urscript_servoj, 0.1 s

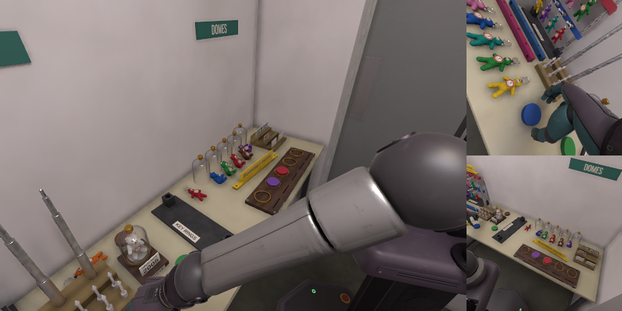R joints -65 63 -40 87 30 12 13, 568 325 912, 2 -12 -99, 99 17 0, 63, tips 15 8 125, 24 86 125, 6 86 125, -10 41 66, -21 39 59. Torso joints 777. Base. Camera 346 510 1499, 19 -82 -54, -97 -23 0
servoj([-1.1307, 1.0969, -0.6902, 1.5145, 0.5170, 0.2123, 0.2199])
rq_move(88)
set_thumb([0.015, 0.008, 0.125])
set_index([0.024, 0.086, 0.125])
set_middle([0.006, 0.086, 0.125])
set_ring([-0.010, 0.041, 0.066])
set_little([-0.021, 0.039, 0.059])
set_torso([0.777])
set_base([0.000, 0.000, 0.0000])

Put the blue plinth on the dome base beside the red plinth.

servoj([-1.1225, 1.1215, -0.6750, 1.4926, 0.5226, 0.1976, 0.2241])
set_middle([0.006, 0.085, 0.125])
set_base([0.000, 0.000, -0.0001])
